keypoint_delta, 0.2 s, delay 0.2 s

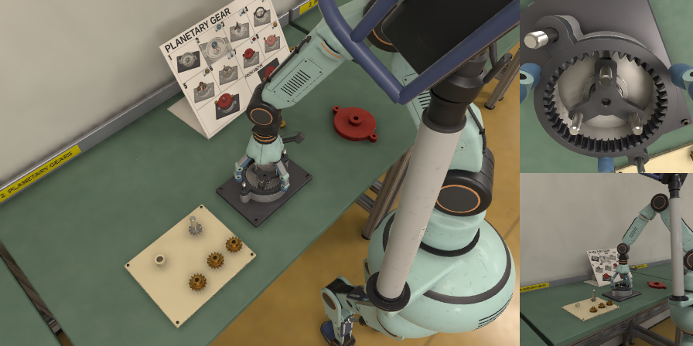R 7 904 654, -1 100 0, -25 0 -97, 122, tips 0 -70 147, 60 33 147, -59 34 147. Base. Camera 969, 0 81 58, 100 1 0

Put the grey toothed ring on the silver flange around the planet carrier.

R500491500502501510497501490t500494500i505503500m495503500 B500500500
